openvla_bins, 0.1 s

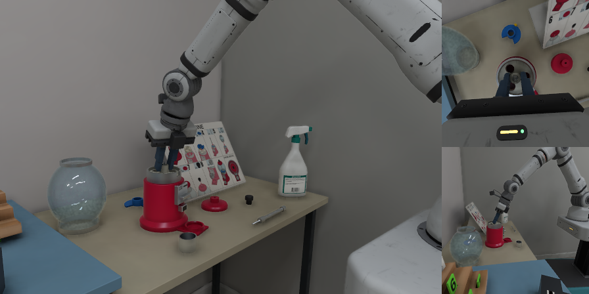R -144 45 876, -26 83 49, 82 -7 57, 22. Camera 372, 3 -98 -19

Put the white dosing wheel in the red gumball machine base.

128 129 128 128 128 128 32
